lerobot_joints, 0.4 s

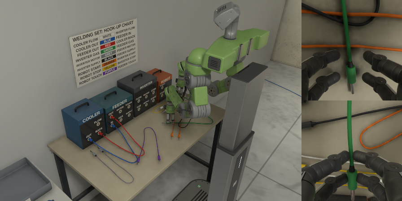R joints 5 -16 55 68 127 138 26, 472 -232 125, 0 0 -100, -11 99 0, 2, tips 19 -9 147, 18 9 147, -18 13 145, -18 -12 145. L joints -33 -20 62 47 37 -109 13, 396 -16 30, -4 -2 -100, -57 82 1, 31, tips 18 23 147, 18 -24 146, -18 -25 146, -18 24 147. Torso joints 838. Base. Camera -576 1285 1227, 57 -63 -53, -74 -67 1
{"right_j1.pos": 5.0, "right_j2.pos": -15.5, "right_j3.pos": 55.4, "right_j4.pos": 68.3, "right_j5.pos": 127.2, "right_j6.pos": 138.4, "right_j7.pos": 25.8, "right_grip.pos": 1, "right_thumb_x.pos": 18.5, "right_thumb_y.pos": -9.2, "right_thumb_z.pos": 146.9, "right_index_x.pos": 18.4, "right_index_y.pos": 8.6, "right_index_z.pos": 146.8, "right_middle_x.pos": -18.4, "right_middle_y.pos": 12.7, "right_middle_z.pos": 145.1, "right_ring_x.pos": -18.4, "right_ring_y.pos": -12.2, "right_ring_z.pos": 145.3, "left_j1.pos": -32.8, "left_j2.pos": -19.9, "left_j3.pos": 61.6, "left_j4.pos": 47.0, "left_j5.pos": 37.3, "left_j6.pos": -109.4, "left_j7.pos": 12.7, "left_grip.pos": 25, "left_thumb_x.pos": 18.4, "left_thumb_y.pos": 23.1, "left_thumb_z.pos": 146.5, "left_index_x.pos": 18.4, "left_index_y.pos": -24.1, "left_index_z.pos": 146.4, "left_middle_x.pos": -18.4, "left_middle_y.pos": -24.8, "left_middle_z.pos": 146.2, "left_ring_x.pos": -18.4, "left_ring_y.pos": 24.1, "left_ring_z.pos": 146.7, "t1.pos": 838.3, "forward.pos": 0.0, "left.pos": 0.0, "turn_left.pos": 0.0}

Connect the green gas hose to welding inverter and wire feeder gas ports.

{"right_j1.pos": 5.0, "right_j2.pos": -15.4, "right_j3.pos": 55.4, "right_j4.pos": 68.2, "right_j5.pos": 127.1, "right_j6.pos": 138.4, "right_j7.pos": 25.8, "right_grip.pos": 0, "right_thumb_x.pos": 18.6, "right_thumb_y.pos": 20.4, "right_thumb_z.pos": 128.3, "right_index_x.pos": 18.4, "right_index_y.pos": -32.2, "right_index_z.pos": 117.9, "right_middle_x.pos": -18.4, "right_middle_y.pos": -24.2, "right_middle_z.pos": 122.1, "right_ring_x.pos": -18.4, "right_ring_y.pos": 24.7, "right_ring_z.pos": 121.0, "left_j1.pos": -32.6, "left_j2.pos": -18.8, "left_j3.pos": 58.6, "left_j4.pos": 46.6, "left_j5.pos": 35.1, "left_j6.pos": -105.4, "left_j7.pos": 10.2, "left_grip.pos": 15, "left_thumb_x.pos": 18.4, "left_thumb_y.pos": 16.2, "left_thumb_z.pos": 144.5, "left_index_x.pos": 18.4, "left_index_y.pos": -14.2, "left_index_z.pos": 143.9, "left_middle_x.pos": -18.4, "left_middle_y.pos": -14.8, "left_middle_z.pos": 143.7, "left_ring_x.pos": -18.4, "left_ring_y.pos": 14.1, "left_ring_z.pos": 144.4, "t1.pos": 838.3, "forward.pos": 0.0, "left.pos": -0.1, "turn_left.pos": 0.0}
